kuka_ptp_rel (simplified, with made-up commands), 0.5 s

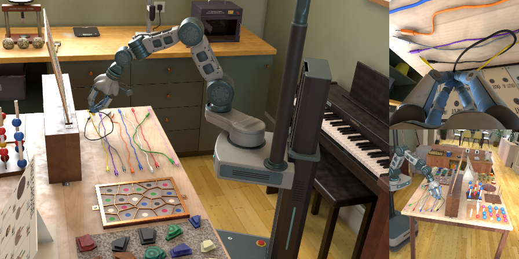R joints 36 -43 23 100 -4 29 -50, 708 -17 93, 47 12 -88, 42 84 34, 0, tips 0 -11 159, 11 0 160, 0 8 158, -9 0 158. Torso joints 553. Base. Camera 37 1670 925, 12 -88 -45, -98 -17 7

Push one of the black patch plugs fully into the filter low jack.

PTP_REL {A1 -2.55, A2 6.81, A3 10.54, A4 -14.51, A5 -8.86, A6 5.20, A7 -7.75}
